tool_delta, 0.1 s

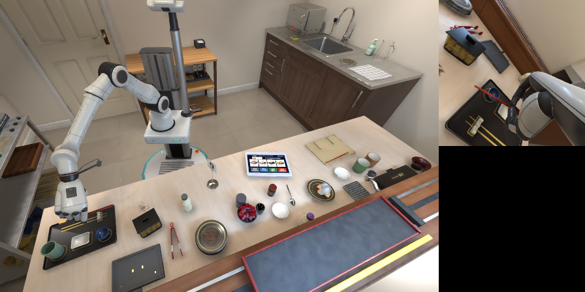R -615 862 389, -23 97 -13, 46 -1 -89, 0, tips 24 56 154, 26 77 156, 10 64 88, -15 61 80, -31 59 72. Base. Camera 985, 0 72 70, 100 0 0

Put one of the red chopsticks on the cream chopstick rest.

R477468536498505508500t501505498i501496498m500500500r500500500l501500500 B500500500
